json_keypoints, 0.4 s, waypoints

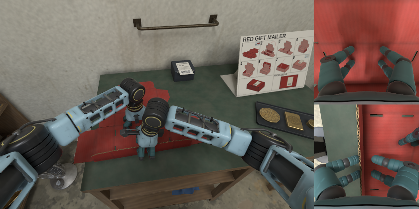R 408 8 41, 5 24 -97, 100 3 5, 19, tips 19 -19 109, 19 17 109, -19 17 109, -19 -19 108. L 523 18 17, 0 -1 -100, 3 -100 1, 55, tips 19 37 131, 19 -35 130, -19 -38 131, -19 37 131. Base. Camera 127 -11 593, 66 -9 -74, -14 -99 0
{"right": {"points": [402.2, -21.4, 157.1, 388.0, 7.0, 39.7, 427.3, 8.3, 41.8], "thumb": [18.6, -18.7, 109.0], "index": [18.6, 16.9, 108.9], "middle": [-18.6, 16.9, 108.7], "ring": [-18.6, -18.6, 108.0]}, "left": {"points": [522.3, 18.4, 137.0, 523.6, -20.0, 17.3, 521.7, 55.1, 16.7], "thumb": [18.6, 36.7, 131.1], "index": [18.6, -34.7, 130.4], "middle": [-18.6, -37.7, 130.6], "ring": [-18.6, 36.7, 131.1]}, "base": [0.0, 0.0, 0.000]}

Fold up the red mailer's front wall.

{"right": {"points": [404.4, -23.5, 154.6, 391.3, 7.1, 38.2, 423.9, 8.2, 39.4], "thumb": [18.6, -17.9, 108.9], "index": [18.6, 9.0, 108.8], "middle": [-18.6, 10.2, 108.7], "ring": [-18.6, -19.0, 108.4]}, "left": {"points": [521.2, 18.4, 125.7, 522.4, -21.9, 5.6, 520.0, 59.1, 5.8], "thumb": [18.6, 38.7, 131.2], "index": [18.6, -38.7, 131.5], "middle": [-18.6, -36.2, 131.9], "ring": [-18.6, 37.6, 131.2]}, "base": [-0.2, -0.1, 0.000]}
